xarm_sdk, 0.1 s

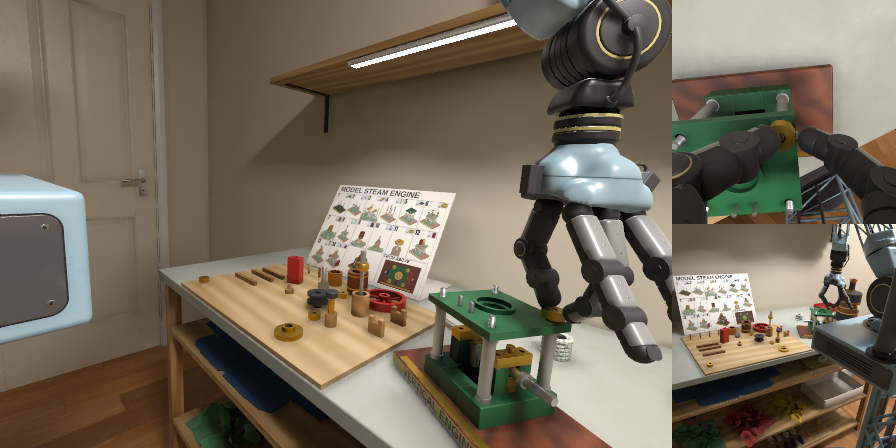R 584 -299 966, 0 0 -100, -64 -77 0, 13, tips 0 -15 171, 30 117 163, 0 21 177, -30 116 165. Camera 132 -349 1096, 73 66 -15, 68 -74 5
arm.set_servo_cartesian([583.7, -298.7, 966.4, -179.7, -0.1, -39.8])
arm.set_gripper_position(72)
arm.move_thumb(0.0, -15.4, 171.0)
arm.move_index(30.3, 117.5, 163.0)
arm.move_middle(0.0, 20.9, 176.6)
arm.move_ring(-30.3, 115.6, 164.8)

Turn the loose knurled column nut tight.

arm.set_servo_cartesian([583.1, -296.0, 960.3, -180.0, 0.3, -39.5])
arm.set_gripper_position(242)
arm.move_thumb(0.0, -37.4, 177.0)
arm.move_index(30.3, 125.1, 157.2)
arm.move_middle(0.0, 29.9, 178.6)
arm.move_ring(-30.3, 125.6, 156.8)
